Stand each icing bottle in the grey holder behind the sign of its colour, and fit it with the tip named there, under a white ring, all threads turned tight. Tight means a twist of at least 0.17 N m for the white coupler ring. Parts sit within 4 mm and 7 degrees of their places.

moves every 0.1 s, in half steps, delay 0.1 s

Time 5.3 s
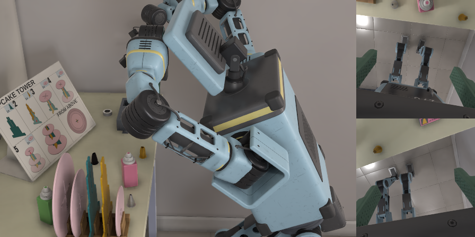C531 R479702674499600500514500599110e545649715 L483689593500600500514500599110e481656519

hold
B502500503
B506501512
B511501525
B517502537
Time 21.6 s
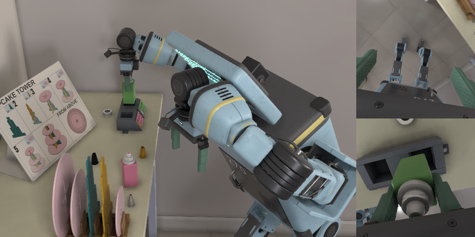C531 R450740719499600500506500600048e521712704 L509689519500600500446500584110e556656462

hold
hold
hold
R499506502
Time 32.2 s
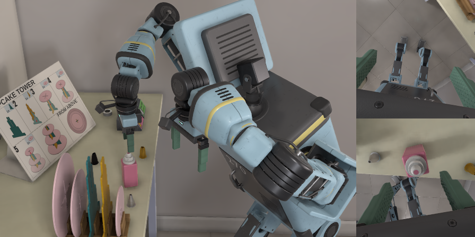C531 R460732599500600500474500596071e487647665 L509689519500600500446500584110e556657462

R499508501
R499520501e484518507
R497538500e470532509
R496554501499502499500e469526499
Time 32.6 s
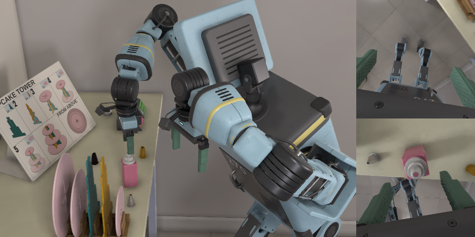C531 R460735599500600500474500596071e486649665 L509689519500600500446500584110e556657462

R497560503
R500558500
R500556500
R500554500
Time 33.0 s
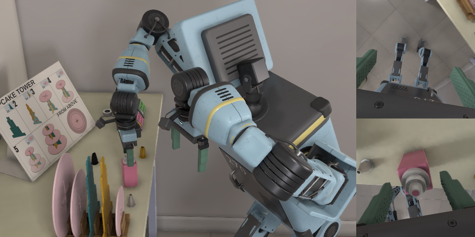C531 R459748599501600500475500597071e479654663 L509689519500600500446500584110e556657462

R500542500
R500528500
hold
R500502500
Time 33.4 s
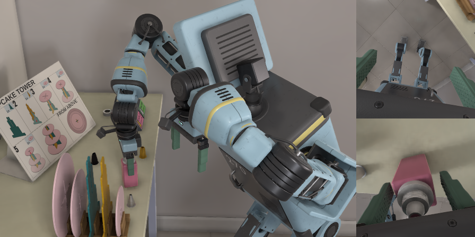C531 R459757599501600500474500597071e474656660 L509689519500600500446500584110e556657462

hold
R500500500500500500476
hold
hold
hold
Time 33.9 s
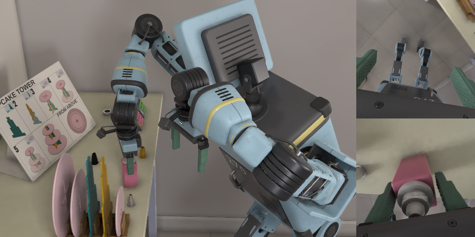C531 R459757599500600500474500597050e474656660 L509689519500600500446500584110e556657462

hold
hold
R500488500500500500497
R500476506500500500496
R497466528500502500509
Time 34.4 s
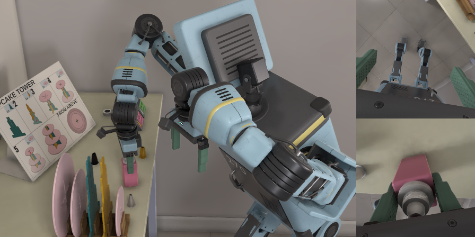C531 R459756599501600500475500597047e475656660 L509689519500600500446500584110e556657462

R493462556500506500490
R492466580500508500500e564516580
R491476595500508500509e574514576
R490482593500508500500e575506561
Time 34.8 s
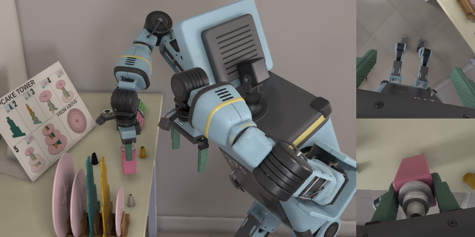C531 R458749610501600500478500598046e485658673 L509689519500600500446500584110e556657462

R495490555e546500530
R498494518
R499496501
hold
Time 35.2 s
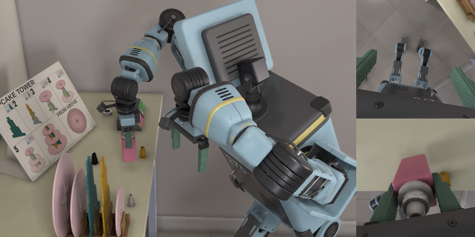C531 R457746623501600499482501598047e495659682 L509689519500600500446500584110e556657462

hold
R500496514500502500497
R498492530
R493488554500504500500
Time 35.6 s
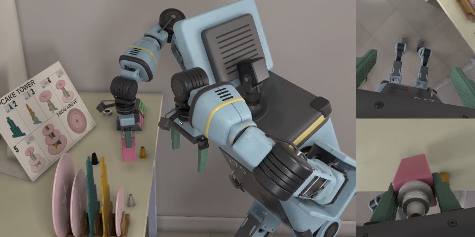C531 R456746624501600500482500598047e496658682 L509689519500600500446500584110e556657462

R492484578500508500500
R490480596500510500500
R488480603500510500500
R487480607500510500500
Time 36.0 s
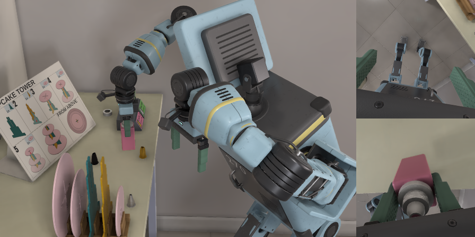C531 R454743640501600499487501599047e508657687 L509689519500600500446500584110e556657462

R488480606501508499500
R487482607503510500500
R487486607501510501500
R487492607500510500500
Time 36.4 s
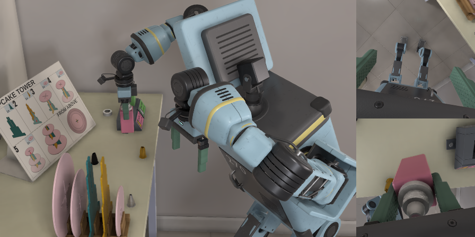C531 R452739664501600500495500600047e519657690 L509689519500600500446500584110e556657462

R488498606501510499500
R487502599503508500500
R490506588501508501500
R492506564500506500500
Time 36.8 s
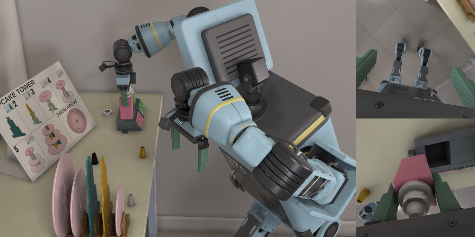C531 R449739687501600500502500600047e522661692 L509689519500600500446500584110e556657462

R495504538501504499500
R497500517
hold
hold
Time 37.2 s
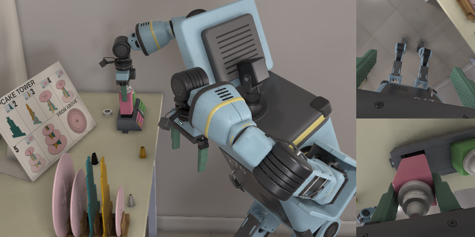C531 R448740698501600500505500600047e521663693 L509689519500600500446500584110e556657462

hold
R500506500500498503500
R500514500
R500518500
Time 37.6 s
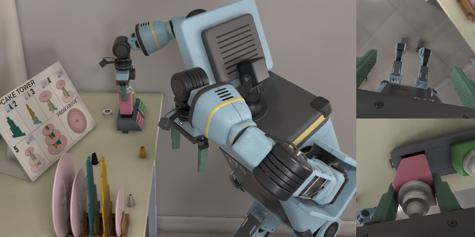C531 R448741698500600500505500600047e522663694 L509689519500600500446500584110e556657462

R500522500
R500528500
R500532500
R500532500
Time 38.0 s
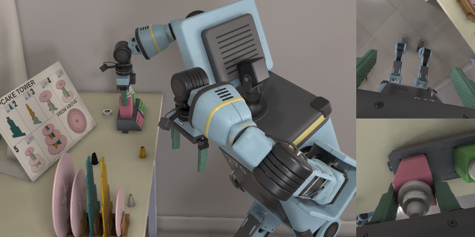C531 R448746698500600500504500600047e520665694 L509689519500600500446500584110e556657462

R500530500
R501524499
R501516499
R500508500
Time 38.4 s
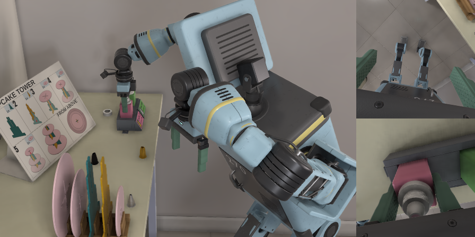C531 R448753698500600500504500600047e518667695 L509689519500600500446500584110e556657462

hold
hold
R500500500500500500519
hold
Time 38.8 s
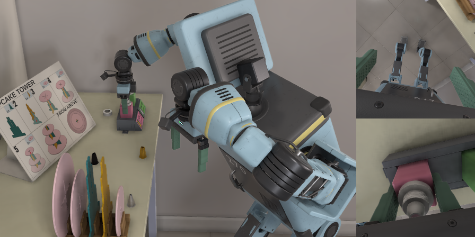C531 R448754698500600500504500600047e518667695 L509689519500600500446500584110e556657462

hold
hold
R501498499
R500488500
R500472500
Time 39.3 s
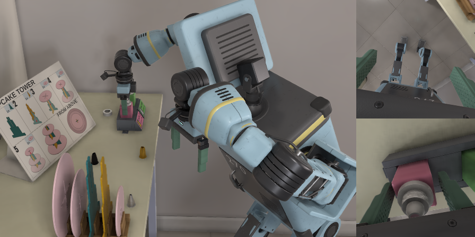C531 R448754698500600500504500600066e518667695 L509689519500600500446500584110e556657462

R500448500
R500426500500498500500
R500412494500488506500
R500410483498476510497
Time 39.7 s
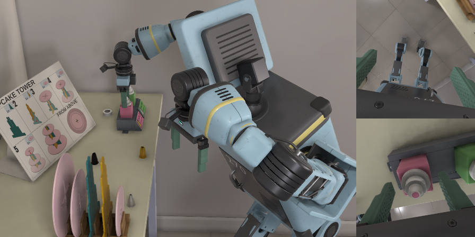C531 R448743698500600500504500600066e521664694 L509689519500600500446500584110e556657462

R504442446498466513500
R506482411498460516497e537510506
R506498394495456518500e534530518
R507500393493456518497e524532516
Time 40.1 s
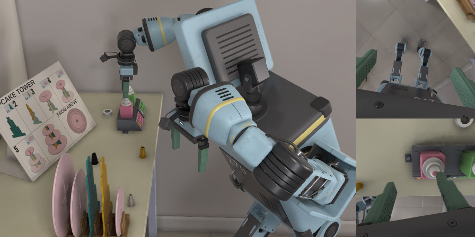C531 R449731686490600498480500598060e530663694 L509689519500600500446500584110e556657462

R507502393493456515500e513524513
R507506393493456515497
R507514393490456515500
R509522394487454515497
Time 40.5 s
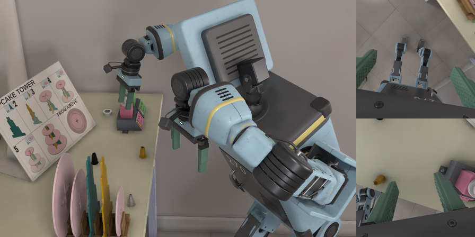C531 R450731662479597489448499585054e533668697 L509689519500600500446500584110e556657462

R510528396486456514500
R510532396486456511497
R510536396484456510500
R512538397484456510500e443526505
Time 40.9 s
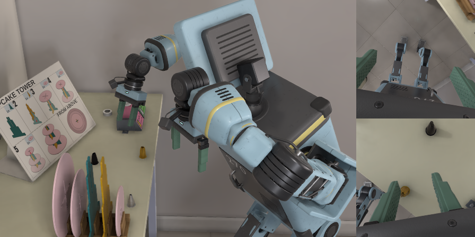C531 R452737639476593472422499563048e527675700 L509689519500600500446500584110e556657462

R513536398484456510500
R514536400484456507500
R516536398483456505500
R514536400482456504500
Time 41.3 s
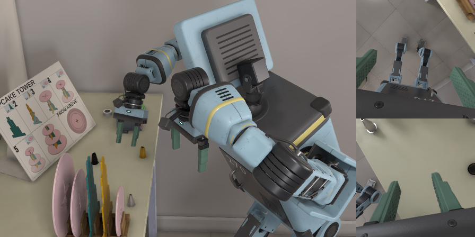C531 R455746616483587454406499533048e512682700 L509689519500600500446500584110e556657462

R516536398482456501500
R516536401482458501500
R516534410483460500500
R515528421486464500500
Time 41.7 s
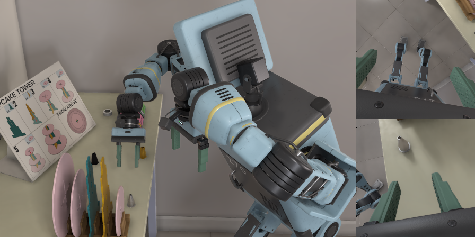C531 R459754594500580440400500500048e491695695 L509689519500600500446500584110e556657462

R511520442489474500500
R506512466494486500500
R503506486497494500500
hold
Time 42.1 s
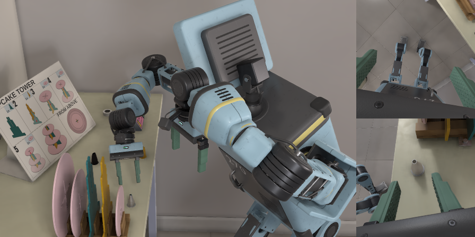C531 R461759580513575435402500480048e479706688 L509689519500600500446500584110e556657462

R500500500
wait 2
R500504497
R499512493
R499524484
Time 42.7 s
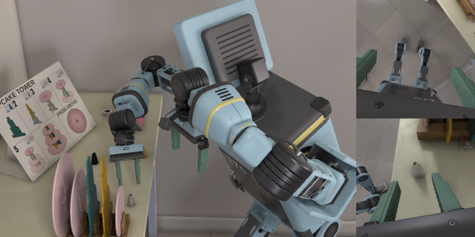C531 R461759580513574434402499479048e479707688 L509689519500600500446500584110e556657462

R500532477
R502536473
R505532473
R505524479
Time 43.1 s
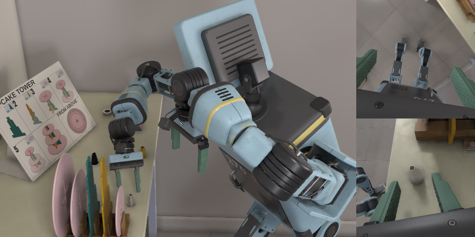C531 R461766575514574434402500479048e475712684 L509689519500600500446500584110e556657462

R503514486
hold
R500502500
hold
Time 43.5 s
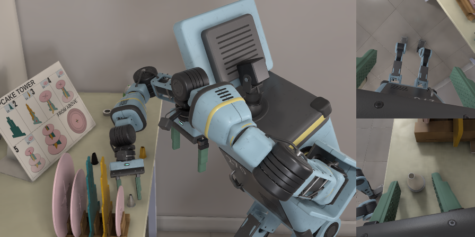C531 R462769572514574434402500479048e473715681 L509689519500600500446500584110e556657462

R500500500500500500497
R500500500
R500500500500500500497
hold
R500500500500500500497
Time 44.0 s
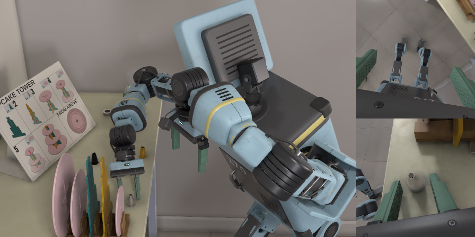C531 R462769572514574434402500479042e473715681 L509689519500600500446500584110e556657462

hold
R500500500500500500497
hold
R500500500500500500497
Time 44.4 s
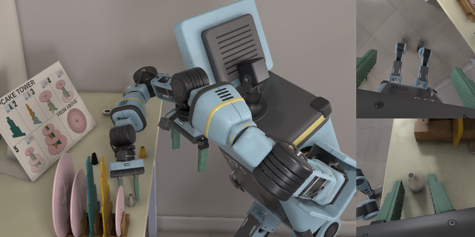C531 R462769572514574434402500479036e473715681 L509689519500600500446500584110e556657462

hold
R500500500500500500497
hold
R500500500500500500497
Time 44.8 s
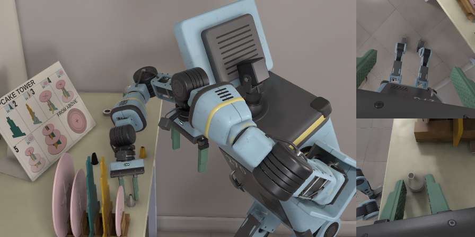C531 R462769572514574434402500479030e473715681 L509689519500600500446500584110e556657462

hold
R500500500500500500497
hold
R500500500500500500496
